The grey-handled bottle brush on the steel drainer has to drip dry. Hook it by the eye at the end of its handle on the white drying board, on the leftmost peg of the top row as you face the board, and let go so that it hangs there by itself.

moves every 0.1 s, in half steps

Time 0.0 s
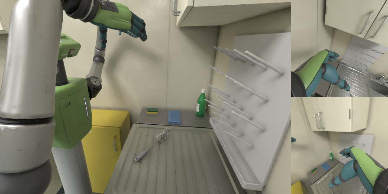C522 R483498367500566575592471526096t515488623i521606624m504606625r487607622l472604602e448553293 L474488496540561432412504453096t515512623i521394624m504394625r487393622l472396602e405536546

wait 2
Li501500500r500511501l500502501
Li502500500m501500500r500542494l502524507
Li502500500m502500500r502563467l506554496
Lr503549448l507560467
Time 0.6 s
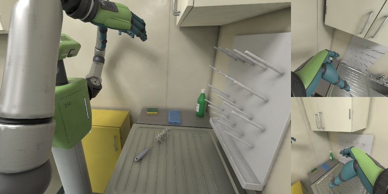C522 R483498367500566575592471526096t515488623i521606624m504606625r487607622l472604602e448553293 L474488496540561432412504453096t515512623i523395624m505394625r487425619l473413608e405536546

Ll505536455
Ll501509466
Ll500499485
Lr500500498l500499496
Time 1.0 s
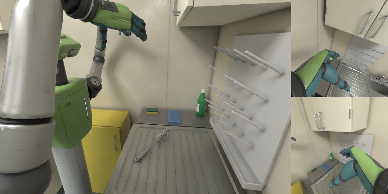C522 R483498367500566575592471526096t515488623i521606624m504606625r487607622l472604602e448553293 L474488496540561432412504453096t515512623i523394624m506394625r490461571l479462563e405536546

R503512507498502501500t500506501i500494501m500494500r500494500l500496502 Lr500499496l500499498
R511528520495508504500t500511501i500489501m500488500r500488500l500491504
R519550536493514508500t500507502i500496501m500496500r500493500l500495503 Lr500500498
R526570548492518512500t500517502i500492501m500495500r500495500l500496502 Lr500500499
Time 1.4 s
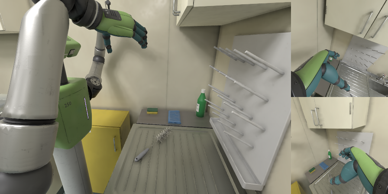C522 R485504371502569573594474522086t515497625i521597626m504598625r488597622l472598606e448554293 L474488496540561432412504453096t515512623i523394624m506394625r490460567l478461560e405536546

R531584558490520513500t500503500i500497500m500497500
R532588559489522512500t500508500i500495500
R529584559489522512500t500492498i500502499
R530586560489522512500t500501500i500499500m500498500
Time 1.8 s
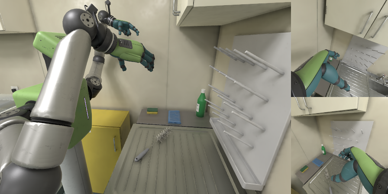C522 R492523384507574566598484508075t515504625i521593626m504595625r488595622l472596607e451557295 L474488496540561432412504453096t515512623i523394624m506394625r490460566l478461560e405536546

R532586559490522513500t501512500i500493500m500495500
R531584558490520513500t500498500i500501500m500500499
R532584559489520512500t500493499m500502500
R532584559489522512500
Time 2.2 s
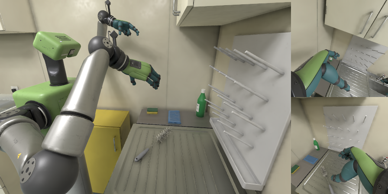C522 R499542396509580559600494493075t515503625i521593626m504594625r488595622l472596607e457558302 L474488496540561432412504452096t515512623i523394624m506394625r490460566l478461560e405536546

R532586559487522513500e538506554
R531584558489522512500e539510558
R531584558489522512500
R532586559490522513500
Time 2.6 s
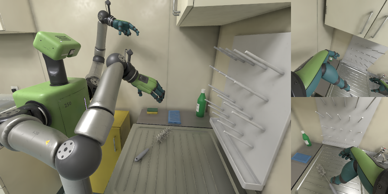C522 R506561409511586550597502477080t515499624i521594626m504595625r488595622l472596607e465560314 L474488496540561432412504452096t515512623i523394624m506394625r490460566l478461560e405536546

R533586561490522513500e527484563
R532584559489522512500e524482565
R531582558489522512500
R531584558489522512500
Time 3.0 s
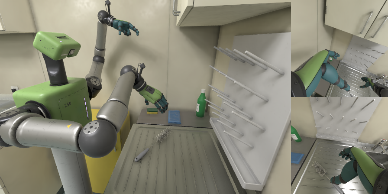C522 R513579421510590541591508460080t515499624i521594626m504595625r488595622l472596607e471559329 L474488496540561432412504452096t515512623i523394624m506394625r490460566l478461560e405536546

R532588559489522512500
R532586559489520512500e515490586
R532586559490520513500e509472588
R532584556490522510500e505494593
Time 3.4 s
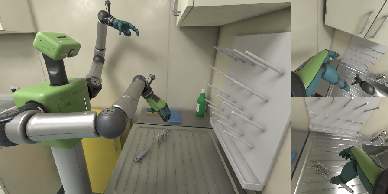C522 R519599434507594532583512446080t515499624i521594626m504595625r488595622l472596607e474558348 L474488496540561432412504452096t515512623i523394624m506394625r490460566l478461560e405536546

R527588550492520509500
R521588539493514508500e501552571
R514582527495508504500e498556552
R507568518498504501500
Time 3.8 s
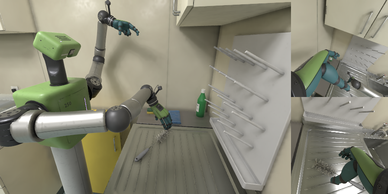C522 R524616442504596527576514436080t515499624i521594626m504595625r488595622l472596607e475566364 L474488496540561432412504452096t515512623i523394624m506394625r490460566l478461560e405536546

R502552512
R501536504500500500500
R500520503
hold
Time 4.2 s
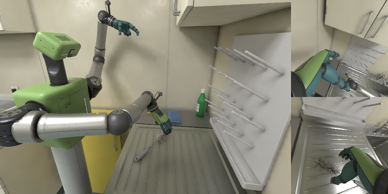C522 R525626444504596526575514436080t515499624i521594626m504595625r488595622l472596607e474571367 L474488496540561432412504452096t515512623i523394624m506394625r490460566l478461560e405536546

hold
R500502500i500501500l500497501 Li500502501
R501512502t500505500i500496500m500495500r500495500l501488503 Lt500495501i500508501m500505500
R501526502i500496500e498528504
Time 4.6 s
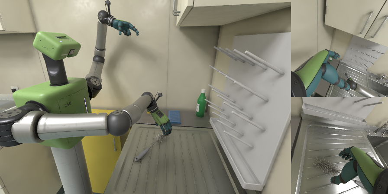C522 R525628445505596526575514436075t515502625i521592626m504592625r488592622l473587609e474571367 L474488496540561432412504453095t515509624i523401626m506397625r490460566l478461560e405536546

R501542504t500504500m500495500r500495500l500492501e495548507 Lt500496501m500505500
R502554506t500504500i500496500m500495500r500495500l500495500e493546511 Lt500494500i501504500m500505500
R501554507t500504500m500495500r500495500l500496500e493534511 Lt500494500i501505500m500505500
R499550506t500504500i500496500m500495500r500495500l500496500e493536511 Lt500495500i500505500m500505500
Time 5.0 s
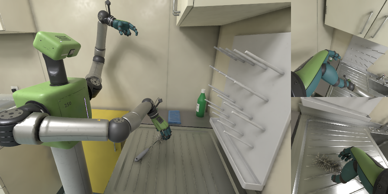C522 R525639446504596526575514436065t515507624i521588626m504586625r488586622l473580609e473580369 L474488496540561432412504453082t515502624i524407625m506403625r490460566l478461560e405536546

R501540504t500504500i500496500m500495500r500495500l500496500e492536509 Lt500495500i500505500m500505500
R500526503t500504500i500496500m500495500r500495500l500496500e492528506 Lt500494500i500505500m500505500
R498512501t500504500i500496500m500495500r500495500l500496500e495516504 Lt500494500i500505500m501505500
Rt500504500i500496500m500495500r500495500l500496500 Lt500495500i500505500m501505500
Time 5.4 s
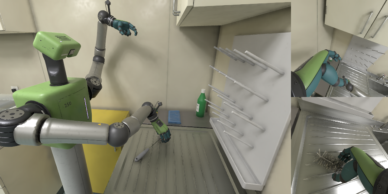C522 R525643447505596526575514436055t515511624i521583626m504579625r488580622l473575609e472586370 L474488496540561432412504453069t515496624i524413625m506409625r490460566l478461560e405536546

R500500500t500505500i500495500m500495500r500495500l500496500 Lt500495500i500505500m500505500
Rt499500500i500495500m500495500r500495500l500501500 Lt500495500i500505500m500505500
Ri500495500m500500499r500498500 Lt500495500i500505500m500505500
Ri500494500m500501500r500501500 Lt500495500i500505500m500505500
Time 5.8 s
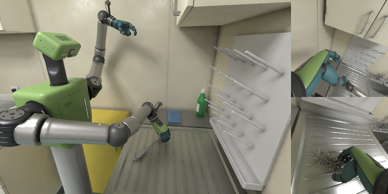C522 R525643447505596526575514436052t515510625i521577626m504577625r488576622l473575609e472586370 L474488496540561432412504453057t515490624i524419625m506416625r490460566l478461560e405536546

Rt500501500i500494500 Lt500495500i500505500m500505500
Rt500509499i500496499m500498500r500499500 Lt500496500i500505500m500505500
Rt501522497i500491498m500494499r500497499 Lt500496500i500505500m500505500
Rt503534493i500485496m500491497r500496499l500499500 Lt500496500i500505500m500505500
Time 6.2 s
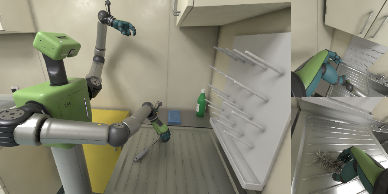C522 R525643447505596526575514436049t515512624i521576625m504576625r488576621l473575609e472586370 L474488496540561432412504453045t515484624i524426625m506422625r490460566l478461560e405536546

Rt503534493i499482496m500491498r500495499 Lt500496500i500505500m500505500
Rt503535492i499480496m500489498 Lt500496500i500505500m500505500
Rl500499500 Lt500496500i500505500m500505500
Lt500496500i500505500m500505500
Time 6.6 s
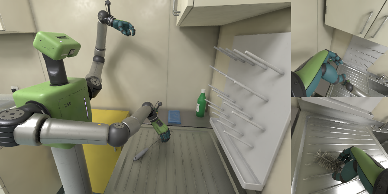C522 R525643447505596526575514436048t516513624i521576626m504575625r487575621l473574609e472586370 L474488496540561432412504453034t515479624i524432625m506429625r490460566l478461560e405536546

Rt501535491i500480495l500499500 Lt500496500i500505500m500505500
Lt500496500i500505500m500505500
Lt500496500i500505500m500505500
Lt500496500i500506500m500505500
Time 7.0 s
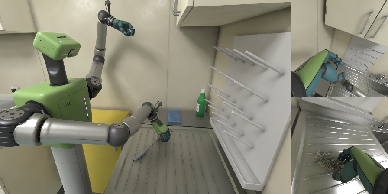C522 R525643447505596527575514436048t516513624i521575626m504575626r487575621l473574609e472586370 L474488496540561432412504453023t515475624i524439626m506435625r490460566l478461560e405536546

Rl500499500 Lt500495500i500506500m500505500
Lt500495500i500506500m500505500
Lt500495500i500506500m500505500
Lt500495500i500506500m500505500
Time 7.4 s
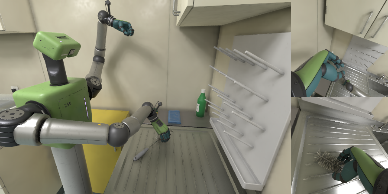C522 R525643447505596526575514436048t516513624i521575626m504575626r487575621l472573609e472586370 L474488496540561432412504453011t515470624i524445626m506441625r490460566l478461560e405536546

R500492500 Lt500495500m500505500
R500470500 Lt499495500m500505500
R501446502503502500500 Lt499495500m500506500
R503426500513510500500 Lt500495500
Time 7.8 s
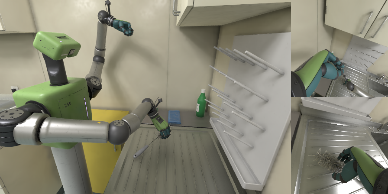C522 R525635447505596529574516435048t516513624i521575625m504575626r487575621l472573609e472583369 L474488496540561432412504453000t515463625i524449626m506448626r490460566l478461560e405536546

R503424500521516501500t500535492m501490497l500499500 Lt500495500
R503440500525520503500e508472475 Lt500496500
R501456502529522505500e506472475 Lt501493497i499504498m500503498r500500499l501500499
R501464502529524505500e506472475 Lt501487495i498507497m499506496r500500497l501500498
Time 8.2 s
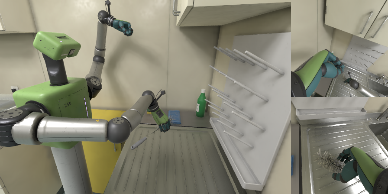C522 R525624448508590544565529429048t515512625i521575625m504575625r487575621l472572609e474577364 L474488496540561432412504453000t515459624i524450626m506450626r490460566l479461560e405536546

R501466502528524506500e504474479 Ll501500497
R502466503526526507500e505470481 Lt501496499i499502499m500502499r500500497
R501466502526526507500e503462482 Lt501498500i499501500m500501500r500500497l500500497
R501466502526526510500e502466483 Lt501497499r500500497
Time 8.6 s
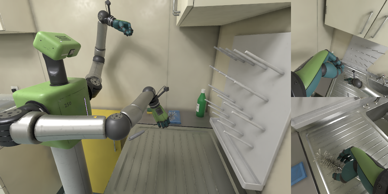C522 R526615449515578560547548426048t515512625i521575625m504575625r487575621l472572609e475570360 L474488496540561432412504453000t515459624i523450626m506450625r490460562l479460556e405536546

R501468502526526510500e500470484 Lr500499498l500499498
R502468503525528508500e500476487 Lt500497499i500502499
R500470503523528510500e500482490
R500470503522526511500e500476490
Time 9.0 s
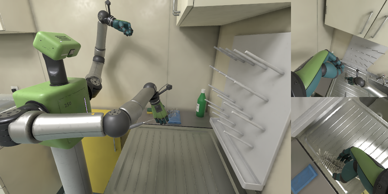C522 R526608450524568570527565428048t514512625i521575625m504575625r487575621l472572609e475565357 L474488496540561432412504453000t515459624i524450625m506450625r490460560l479459554e405536546

R501470502522528511500t503536491i499481496l500498500e500480490
R501472504522528511500e498480491
R499472506523528513500e498476491
R501470504523528513500e499480493
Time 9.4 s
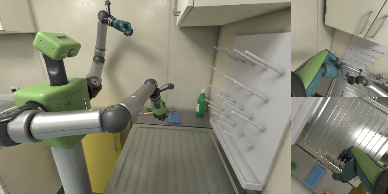C522 R527602451534558574506577437048t515512625i521575625m504575625r487575621l472572609e475560355 L474488496540561432412504453000t515459624i524450625m506450625r490459560l479459554e405536546

R500472503520528512500e498476494
R500470503520528512500e498474494
R500472503520530512500e499484496
R501472504520530512500e498482497
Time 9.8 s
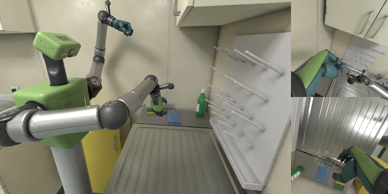C522 R527595451546551573486585450048t515512625i521575625m504575625r487575621l472572609e474556354 L474488496540561432412504453000t515459624i524450625m506450625r490459560l479459554e405536546

R499472506520528512500e496474498
R499472506521528514500e498480497
R499474506521528514500
R499474506518530513500e496482498
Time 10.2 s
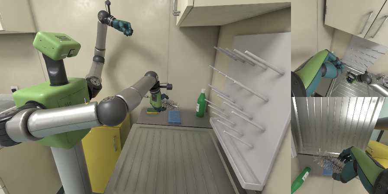C522 R528589452557545569468589468048t515512625i521575625m504575625r487575621l472572609e474552353 L474488496540561432412504453000t515459624i524450625m506450625r490459560l479459554e405536546

R499472506518530513500e494470499
R499472506520530512500e496476498
R501474504520528512500
R499474506520528515500
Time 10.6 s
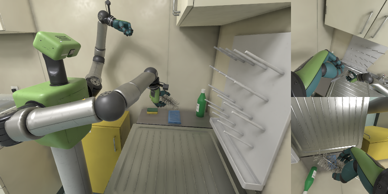C522 R528584453566542562456589487048t515512625i521575625m504575625r487575621l472572609e473547353 L474488496540561432412504453000t515459624i524450625m506450625r490459560l479459554e405536546

R499474506520528515500
R501472507520530512500e494480499
R502472506520530512500e492468499
R499472506521528514500e493474498
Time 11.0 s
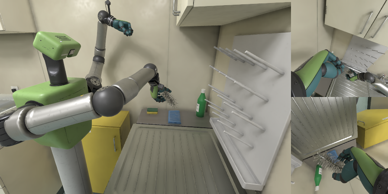C522 R529577454576541551446583514048t515512625i521575625m504575625r487575621l472572609e472543353 L474488496540561432412504453000t515459624i524450625m506450625r490459560l479459554e405536546

R501474504521528514500
R501476504521528514500
R501474507521528514500
R501474507520528512500
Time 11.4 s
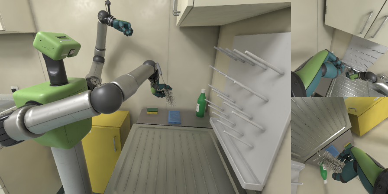C522 R529572455581542541443573538048t515512625i521575625m504575625r487575621l472572609e471541353 L474488496540561432412504453000t515459624i524450625m506450625r490459560l479459554e405536546

R502474506520528512500
R501474504523528513500
R501474504523528513500 L509502498
R501474507523526513500 L527510496496496498500
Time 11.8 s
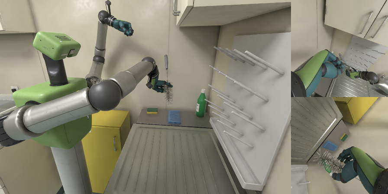C522 R529567456584544531447562558048t515513625i521575626m504575625r487575621l472572609e470538352 L474488496540561432412504453000t515459624i524450625m506450625r490459560l479459554e406536546

R502474506523526513500 L552518492491492495500
R502474506523526513500 L580526488487490493500
R501474504523526513500 L599532483485488491500
R502474506524526511500t501535491m500490497r501496500 L603534482484488490500
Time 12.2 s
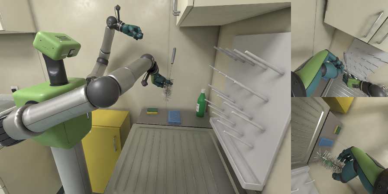C522 R530561457585549520457543579048t516513625i521575626m504575625r487575621l472572609e469535352 L494493492549552429417503445000t515459624i524450625m506450625r490459560l479459554e412539547

R501478504522522511500 L586530485485490491500
R501490502512512506500 L545514492
hold
L497498500499498498500
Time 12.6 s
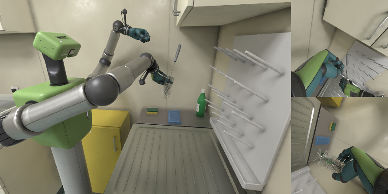C522 R530559457585550517462535586048t516513625i521575626m504575625r488575622l472572609e469534352 L502496491552547429418503442000t515459624i524450625m506450625r490459560l479459554e416541548

L498500501
hold
R500496500504504502500 L516506498497498500500
R500486503513512507500 L557518491492494496500
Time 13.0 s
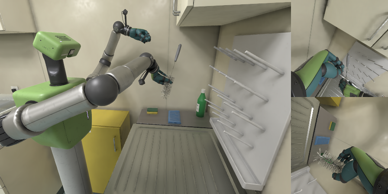C522 R530558457584551516463533587048t516513625i521575626m504575625r488575622l472572609e469534352 L505497491554545429420503441000t515459624i524450625m506450625r490459560l479459554e417541548

R501478504522520511500 L590530484487490493500
R504474505524524511500 L606536482484486490500
R502474503527526512500 L603534482483486488500
R501474504527524512500 L603534482481486489500
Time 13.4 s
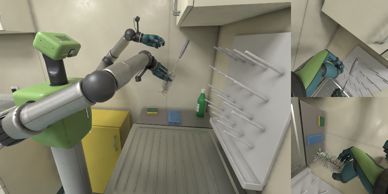C522 R530553458582556511478512597048t516513625i521575626m504575625r488575622l472572609e467531351 L528504487563532429425500433000t515459624i524450625m506450625r490459560l479459554e422539547

R505476503526522510500 L602532483483486491500
R510476503526522510500 L602532483484486490500
R518478501525520508500 L602532483484486490500
R536484497518514506500 L599532483484488490500
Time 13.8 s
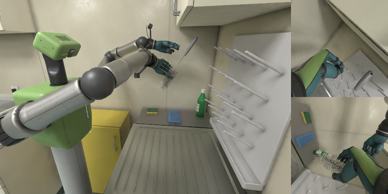C522 R533548458579560509493493600048t516513625i521575626m504575625r488575622l472571609e466528352 L550510483572519433432497427000t515459624i524450625m506450625r490459560l479459554e430529542

R546492494510508503500 L589530483485488491500
R539498494506504501500t500535492r500495499l501498500 L576524486487490493500
R525500496 L560518488489492493500
R512498498 L539512494493494495500
